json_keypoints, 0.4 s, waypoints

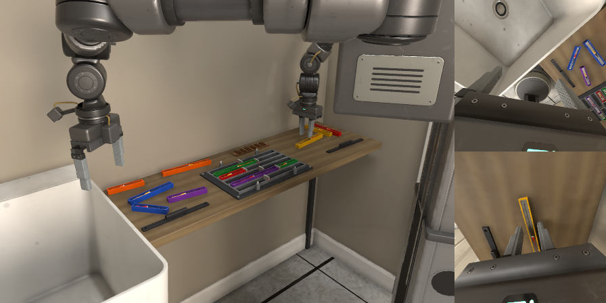R 273 -660 44, 0 0 -100, 89 -46 0, 30. L 608 177 225, 0 0 -100, 0 -100 0, 110. Base. Camera 99 782 597, 31 -86 -41, -94 -33 -2
{"right": {"points": [273.4, -659.5, 164.1, 251.1, -648.2, 44.0, 295.6, -671.1, 44.1]}, "left": {"points": [608.0, 176.6, 345.3, 608.0, 111.7, 225.3, 607.9, 241.7, 225.3]}, "base": [0.0, 0.0, 0.000]}

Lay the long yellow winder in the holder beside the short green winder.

{"right": {"points": [270.7, -660.5, 137.0, 248.4, -649.2, 17.0, 292.8, -672.0, 17.0]}, "left": {"points": [608.1, 176.8, 345.2, 608.0, 111.9, 225.2, 608.0, 241.9, 225.2]}}
